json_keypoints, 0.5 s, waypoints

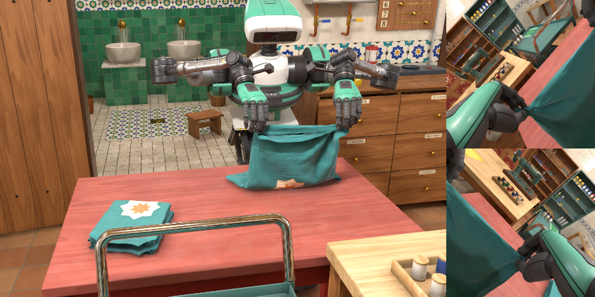R 625 -148 228, 15 0 -99, 95 28 14, 0, tips 15 47 121, 21 57 126, 4 56 124, -13 52 122, -28 54 109. L 625 106 224, 14 0 -99, -96 24 -14, 0, tips 16 -47 121, 23 -61 126, 4 -55 124, -12 -52 122, -27 -54 109. Base. Camera 1845 -392 644, -93 10 -36, 12 99 -1
{"right": {"points": [606.6, -148.1, 346.5, 615.1, -151.1, 226.4, 634.1, -145.5, 229.3], "thumb": [15.4, 46.5, 121.1], "index": [20.8, 57.5, 125.7], "middle": [4.2, 55.9, 124.4], "ring": [-12.8, 51.9, 121.6], "little": [-27.9, 53.6, 109.1]}, "left": {"points": [607.6, 106.0, 343.1, 615.0, 108.6, 223.0, 634.2, 103.8, 225.7], "thumb": [16.4, -47.1, 121.2], "index": [22.7, -60.5, 126.1], "middle": [4.2, -55.0, 124.0], "ring": [-12.4, -51.5, 121.8], "little": [-27.1, -53.7, 109.1]}, "base": [0.0, 0.0, 0.000]}

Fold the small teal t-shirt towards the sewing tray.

{"right": {"points": [570.7, -148.8, 346.1, 578.8, -151.8, 226.0, 597.8, -146.2, 228.8], "thumb": [18.6, 67.3, 110.2], "index": [20.3, 39.8, 118.4], "middle": [4.6, 49.4, 121.4], "little": [-27.8, 54.0, 109.1]}, "left": {"points": [572.0, 106.2, 343.9, 579.0, 109.0, 223.7, 598.3, 104.2, 226.4], "thumb": [18.5, -66.6, 110.2], "index": [20.1, -40.4, 118.0], "middle": [4.6, -49.1, 121.1], "ring": [-12.4, -51.4, 121.8]}, "base": [34.5, 0.0, 0.000]}
